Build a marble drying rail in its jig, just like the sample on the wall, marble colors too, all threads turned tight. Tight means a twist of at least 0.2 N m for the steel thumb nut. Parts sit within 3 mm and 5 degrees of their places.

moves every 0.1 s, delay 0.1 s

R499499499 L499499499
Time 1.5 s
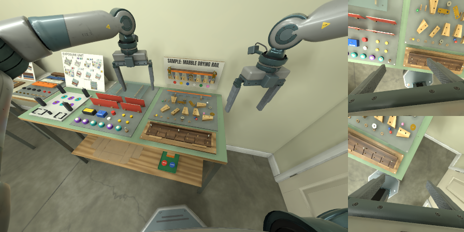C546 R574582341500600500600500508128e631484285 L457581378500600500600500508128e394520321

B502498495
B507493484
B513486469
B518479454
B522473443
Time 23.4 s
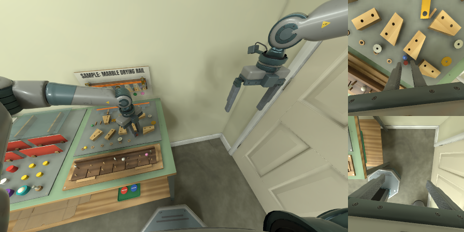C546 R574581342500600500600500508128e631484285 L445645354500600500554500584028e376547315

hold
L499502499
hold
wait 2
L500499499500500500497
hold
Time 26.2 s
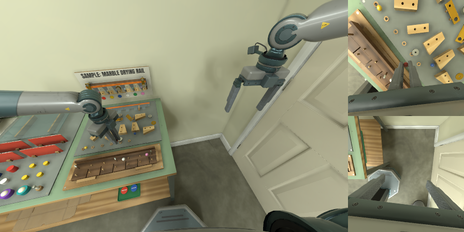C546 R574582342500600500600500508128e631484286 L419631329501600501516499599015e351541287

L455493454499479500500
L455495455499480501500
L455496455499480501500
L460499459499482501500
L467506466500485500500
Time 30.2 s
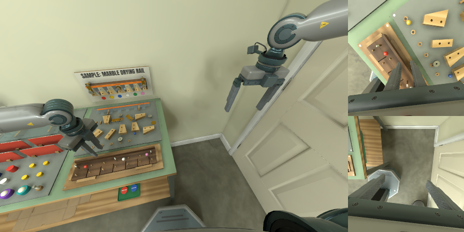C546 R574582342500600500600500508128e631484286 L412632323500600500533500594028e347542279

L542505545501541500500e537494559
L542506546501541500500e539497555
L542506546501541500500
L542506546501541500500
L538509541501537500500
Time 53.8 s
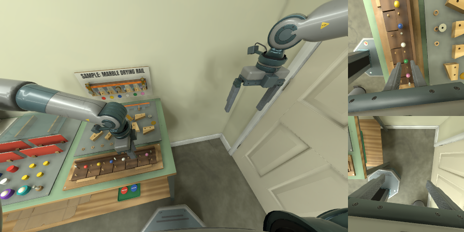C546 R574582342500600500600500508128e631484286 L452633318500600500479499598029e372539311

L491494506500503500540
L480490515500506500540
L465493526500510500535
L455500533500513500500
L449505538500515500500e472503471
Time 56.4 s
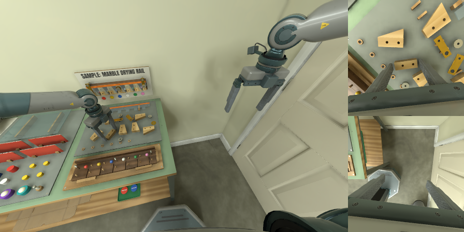C546 R574582342500600500600500508128e631484286 L405645355500600500529500596082e355545293

L500499499500500500460
L500499499500500500460
L500499499500500500460
L500499499500500500490
L500493499500500500490
L500482499500500500490
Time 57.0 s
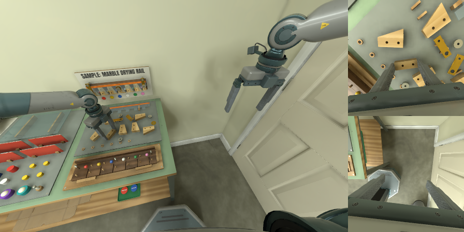C546 R574582342500600500600500508128e631484286 L404644355500600500529500596069e355545293

L506473496501511500500
L517472490500531500500
L532477482500548500500e506487506
L547482475500556500500
L557486470500558500500
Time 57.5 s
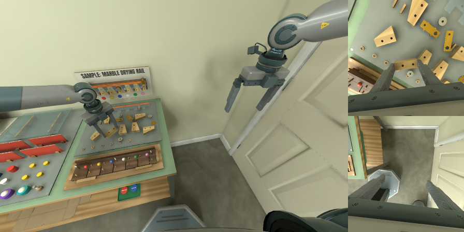C546 R574582342500600500600500508128e631484286 L414633350500600501572499569069e356540293

L562487468499559500500
L562488467499559500500e526490529
L562489466499558500500e529488531
L562490466500558500500e533491533
L562492466500558500500e538492535
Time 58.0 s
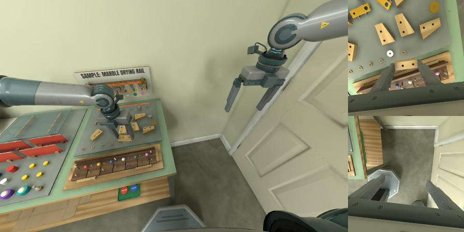C546 R574582342500600500600500508128e631484286 L445628334500600501597501474069e367535306

L562494467500559499500e544493536
L561496467499558499500
L555499470499558500500
L545506475499558500500e545504529
L530509482500547499500e532505519
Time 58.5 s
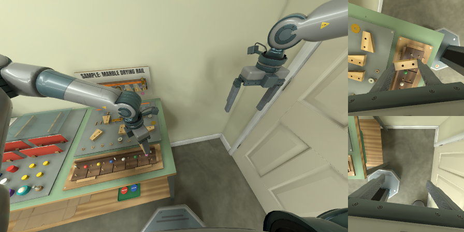C546 R574582342500600500600500508128e631484286 L470628321499600500537500407069e388533322

L514506490500527499500e515504509
hold
hold
hold
L500499500500500500500
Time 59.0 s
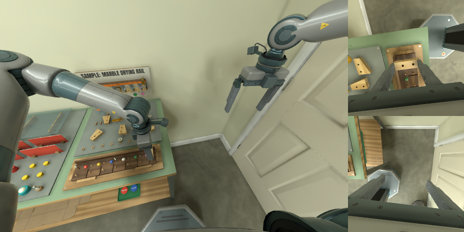C546 R574582342500600500600500508128e631484286 L472630320500600500522500403069e393534324

hold
hold
L499503499
L499508499
L499513499
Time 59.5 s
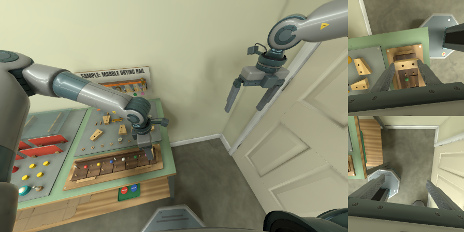C546 R574582342500600500600500508128e631484286 L472631320500600500522500402069e393535325

L499515499
L499511499
hold
hold
hold
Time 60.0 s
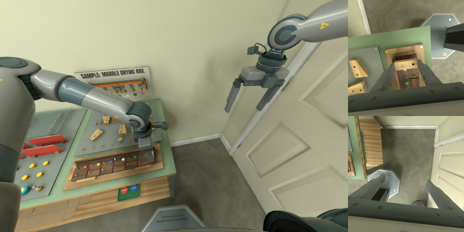C546 R574582342500600500600500508128e631484286 L472635320500600500522500402069e393539325

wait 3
L499499499
hold
hold
L499502499
L499506499
L499509499
L500509499
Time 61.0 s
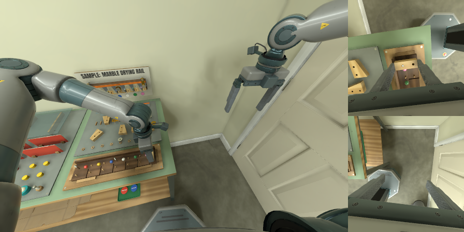C546 R574582342500600500600500508128e631484286 L472638320500600500522500402069e393540325

L500506499
hold
hold
L499500499
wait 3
L499500499500500500510
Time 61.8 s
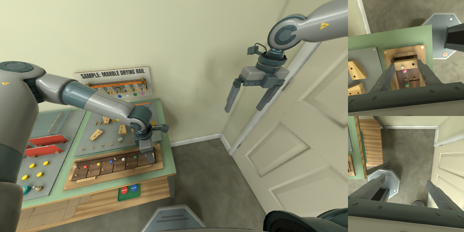C546 R574582342500600500600500508128e631484286 L472639320500600500522500402069e393542326

L499500499500500500508
hold
hold
L499494498
L499484499
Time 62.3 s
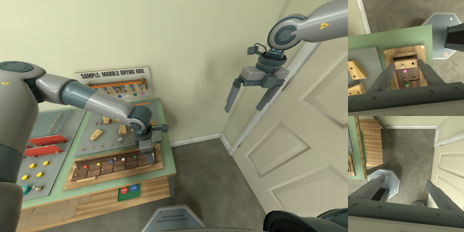C546 R574582342500600500600500508128e631484286 L472638320500600500522500402077e393541325

L498477505500494500500
L496478516500484500500
L493486531500469500500e491491494
L489496546500455500500e491499495
L486504557500445500500e493504497
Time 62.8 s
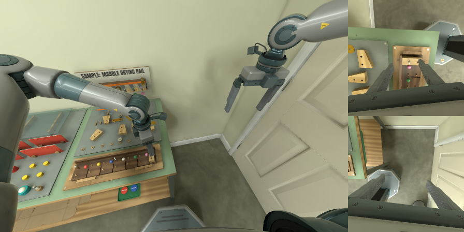C546 R574582342500600500600500508128e631484286 L469631333500600500561500421077e390536323

L484508561501440500500e496508499
L484511562501439500500e501511502
L484512561501439500500e504513504
L486514555501445500500e508514506
L488518545501456500500
